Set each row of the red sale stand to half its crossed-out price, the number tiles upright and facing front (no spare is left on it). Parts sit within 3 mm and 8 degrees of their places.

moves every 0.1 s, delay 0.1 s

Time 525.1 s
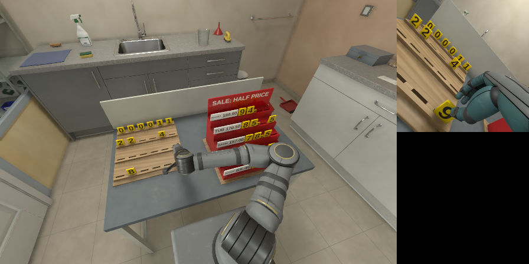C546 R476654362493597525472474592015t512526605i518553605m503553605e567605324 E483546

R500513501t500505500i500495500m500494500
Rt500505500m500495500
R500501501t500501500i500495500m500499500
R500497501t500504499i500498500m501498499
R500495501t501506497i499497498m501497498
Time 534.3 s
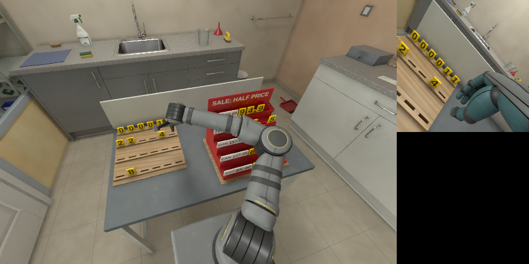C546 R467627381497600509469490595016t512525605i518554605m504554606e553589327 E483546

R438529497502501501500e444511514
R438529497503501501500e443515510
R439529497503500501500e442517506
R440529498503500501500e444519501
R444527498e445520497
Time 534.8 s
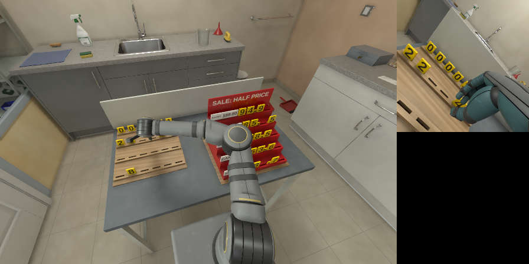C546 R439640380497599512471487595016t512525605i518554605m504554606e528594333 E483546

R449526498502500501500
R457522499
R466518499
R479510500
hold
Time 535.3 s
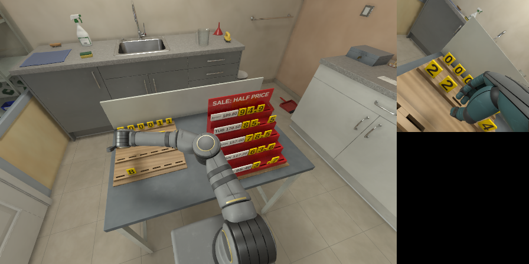C546 R418651379496599514471485595016t512525605i518554605m504554606e506602330 E483546

hold
hold
hold
hold
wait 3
B504501500
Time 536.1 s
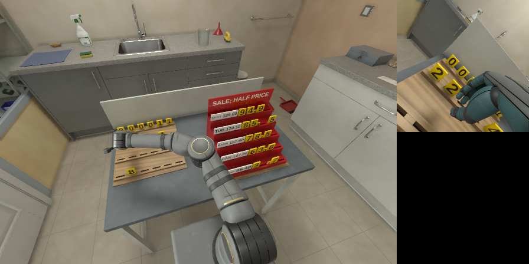C546 R415652379496599515471485594016t512525605i518554605m504554606e504603329 E483546

B516503500
B530506501
B537508501
R500501502 B533507501
B520504500
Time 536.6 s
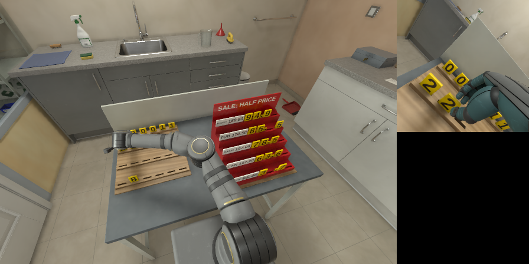C546 R415653379496599515471485594016t512525605i518554605m504554606e505603327 E483546

hold
hold
hold
hold
hold
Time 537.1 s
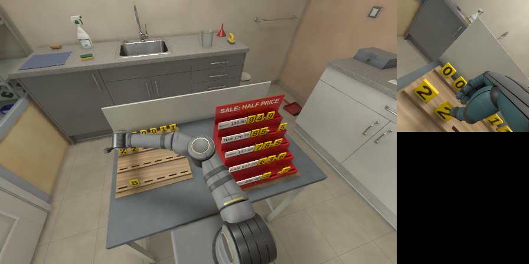C546 R415652379496599515471485594016t512525605i518554605m504554606e504603330 E483546

hold
R501501500t500502500m500499500
R501512500t500506500i500495500m500494500
R502522500
R502522500t500506500i500495500m500494500
R502514500t500505500i500495500m500494500
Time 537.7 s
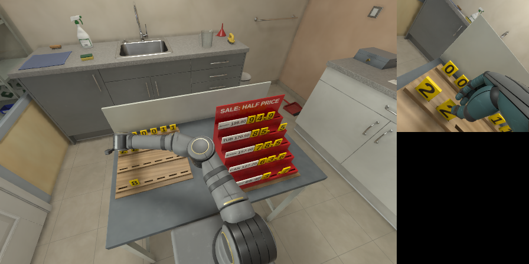C546 R415656379496599515471485594008t513529605i518550605m504550606e504604330 E483546

Rt500505500i500495500m500494500
R501500500t500500499i500494500m500499499
R501497501t501506498i500498499m500497498
R500495501t501508497i500498498
R500489501
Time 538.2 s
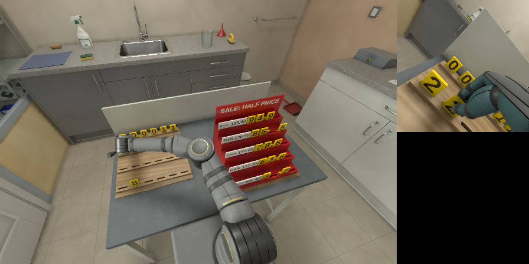C546 R416659379496599515471485594003t513530605i518546606m504546606e504605330 E483546

R502483500t500507498
R511478499t500506498
R523475497e525487508
R536473496
R545471495
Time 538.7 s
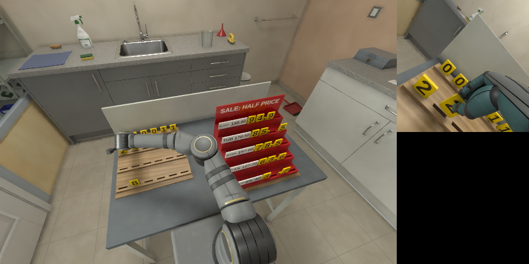C546 R419652379496599515471485594002t513532605i518548605m503546606e508601331 E483546

R552470495
R558470494e557477501
R561471494e559481497
R564471493499501499500e561483492
R564472493e561484486
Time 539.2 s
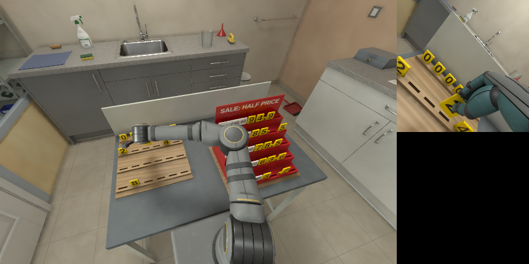C546 R440640377495599515471484594002t513532605i518548605m503546606e531592333 E483546

R565472493e560485481
R565473494498500499500e560489476
R565473494e558493472
R565474495e556497468
R566475495e553501465
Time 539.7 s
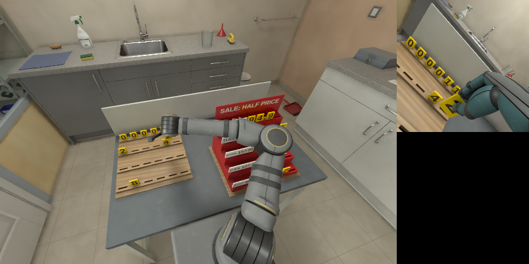C546 R468628374496599514471486595002t513532605i518548605m503546606e557586325 E483546

R566476496e550505463
R566476496498500499500e546509461
R566477497e541512460
R567478498e536515460
R567479500e531515461
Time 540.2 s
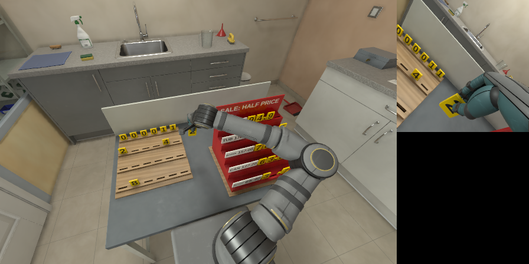C546 R496617372496599512471487595002t513532604i518548605m503546606e578589309 E483546

R567480501499500500500e526517464
R567483504e521517467
R568485506498500499500e517517471
R568488508e513517476
R568491509e510516480
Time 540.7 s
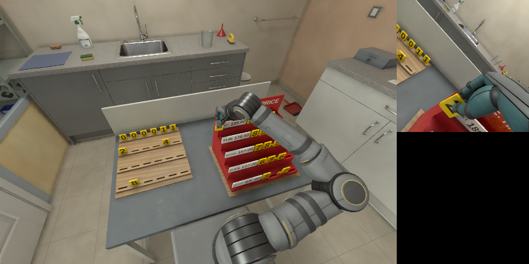C546 R526609373496599511471488595002t513532604i518548605m503546606e590596293 E483546

R568493511e507512484
R568495512e505510488
R568497513e503508493
R567500514499501499500e502508496
R565504513e501507500
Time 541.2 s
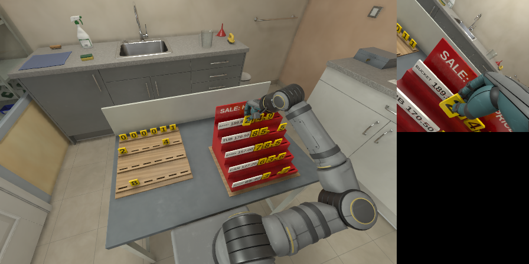C546 R556606377497599510471489595002t513532604i518548605m503546606e593602286 E483546

R561507513e500507503
R555512511
R548516510
R538521508
R527525506
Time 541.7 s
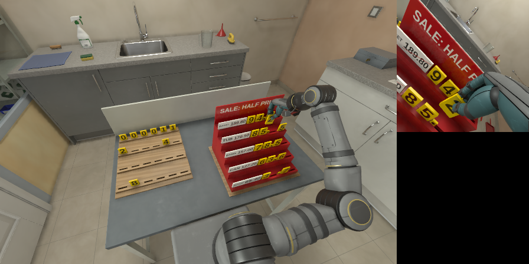C546 R582610383497600509471490595002t513532604i518548605m503546606e593605287 E483546

R515523503
R506518501
R501511500
hold
hold
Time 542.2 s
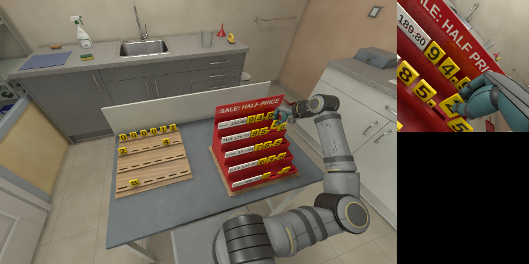C546 R589619384498600509471491595002t513532604i518548605m503546606e594609286 E483546

hold
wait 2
Rt499505499i499496499
R499500501
hold
hold
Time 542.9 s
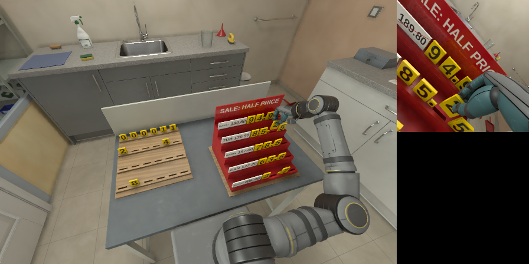C546 R589619384498600509471490595002t512532605i517547605m503546606e594609286 E483546

hold
R499505500497497499500
R499511499496494497500e499504507
R498513500496494497500
R499513500
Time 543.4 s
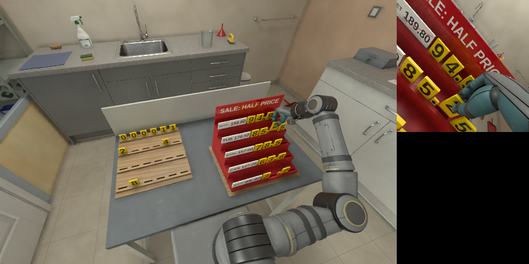C546 R589622384499600506467494594002t512532605i517547605m503546606e593610287 E483546

R499512500
R500511500
R499508500
hold
hold
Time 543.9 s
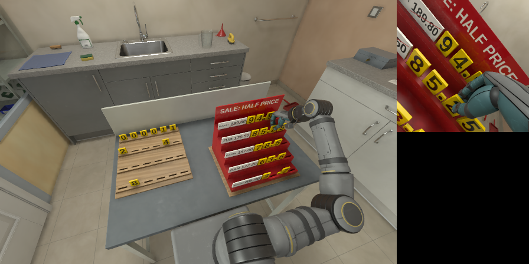C546 R589626384500600505465495594002t512532605i517547605m503546606e593612287 E483546

hold
R500500501t500504499i500498499m500498499
Rt500502500i500499500m500499500
Rt500499500i500501500m500501500
Rt500499500i500501500m500502500
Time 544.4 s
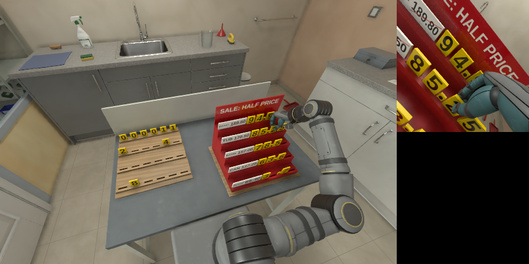C546 R589627384500600505465495594003t512531605i517547606m503547606e593613287 E483546

R500499500t500498500i500502500m500502500
R500498499t500497500i500503500m500503500
R500496499t500494500i500506500m500506500
R500493499t500495499m500506499
R500487500i500503500
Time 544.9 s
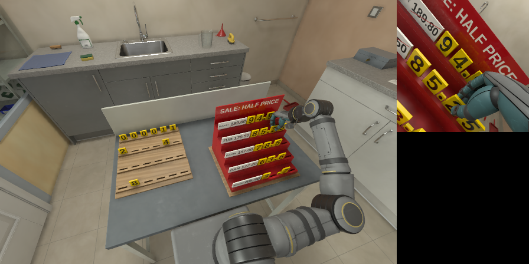C546 R589626383500600505465495594013t512526605i517552605m503552606e593612287 E483546

R498483499
R489482496
R477483492e501495495
R465486487m500499500e502499491
R456488483501500501500e503501487
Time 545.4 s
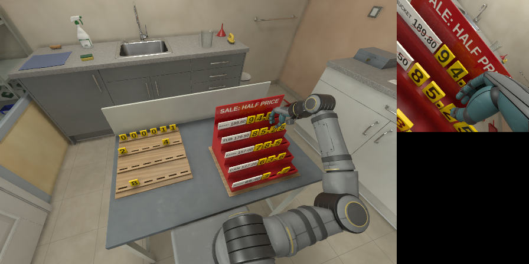C546 R584619381500600505465495594017t512524604i517554605m503555605e593609286 E483546

R448490480e503501486
R442492478501501501500e502498488
R437495478501501501500e502499490
R435496479502500501500e501496494
R434498481502500502500e500495500
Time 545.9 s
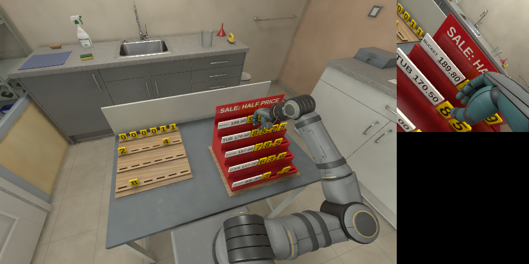C546 R561615372500600507467493594017t512524604i517554605m503554605e595608281 E483546

R433501482502500502500e499492504
R432503485502500502500e497488511
R432505489502500502500e495485518
R432508495502501502500e491483528
R432510501503501502500e487481535
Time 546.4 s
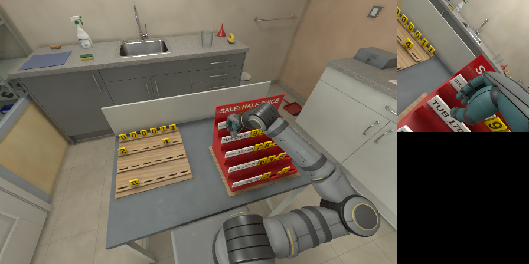C546 R531616366498599511467489594017t512524604i517554605m503554605e594604284 E483546

R433514508503501501500e482480542
R434516514503500502500e476481546
R436519519503500502500e471485549
R438521523504501502500e466488549
R441523527e462491548
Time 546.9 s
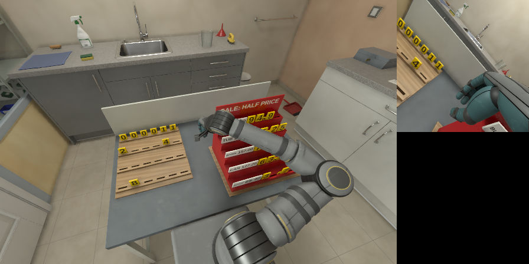C546 R502622370496599515469485594017t512524604i517554605m503554605e585596302 E483546

R442524530503501501500e458495546
R444524532503501502500e455501543
R444525533504501502500e452506540
R445525534e450510536
R446526535503500501500e447513532
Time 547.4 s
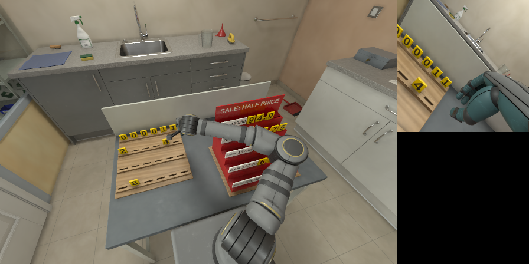C546 R477633383494598519470480593017t512524604i517554605m503554605e566594322 E483546

R447526536503501501500e446515527
R448527536503501501500e443518523
R448527537503501501500e442520518
R449527536e439521513
R452525535502500501500e441520507
